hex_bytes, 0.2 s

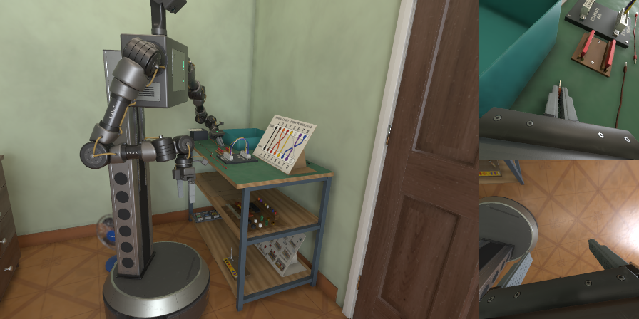R -189 461 1001, 10 98 -20, 52 -22 -82, 110. L -106 470 1930, 46 71 -54, -76 0 -65, 5. Base. Camera 1265, 1 28 96, 100 -5 0

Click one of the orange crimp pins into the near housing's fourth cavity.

8008008008008008000008238027E4800800800FFE800800800
